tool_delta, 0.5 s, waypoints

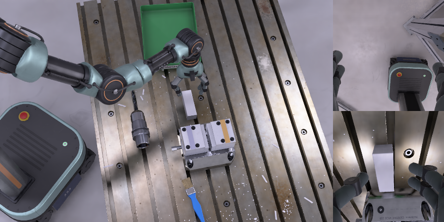R 90 1558 760, 5 97 -25, 98 0 19, 58, tips 0 -38 145, 12 37 147, -12 37 147. L -510 1488 1265, 0 100 0, 83 0 -56, 126, tips 0 75 145, 12 -74 147, -12 -74 147. Camera 1630, 0 92 40, 100 0 0

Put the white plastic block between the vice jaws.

R476493514499499499503t500498500i500501500m500502500 L500500500500500500500
